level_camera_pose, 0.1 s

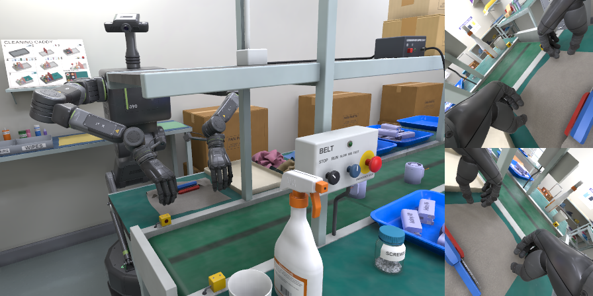R -202 424 927, 3 100 -2, 81 -4 -58, 17, tips 15 31 125, 21 63 126, 4 63 125, -13 63 122, -27 65 109. L -43 426 1018, 1 100 -3, -14 3 99, 18, tips 15 -31 124, 21 -63 125, 4 -64 125, -12 -64 121, -28 -66 109. Base. Camera 461, -1 27 96, 100 5 0
R449606482503600498581496442017t500500500i500500500m500500500r500500500l500500500 L489606505501600497486503599018t500500500i500500500m500500500r500500500l500500500 B500500500

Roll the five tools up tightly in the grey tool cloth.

R451607481502600499581498442041t500487500i500512500m500512500r500510500l500513500 L490607503500600498486502599040t500512500i500489500m500489500r500489500l501490500
